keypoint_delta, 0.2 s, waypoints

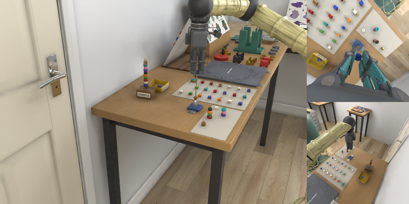R 164 395 1120, 0 100 0, -7 0 -100, 18. Base. Camera 569, 0 43 90, 100 1 0

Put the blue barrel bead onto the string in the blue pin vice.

R500516500499501496500501505 B500500500
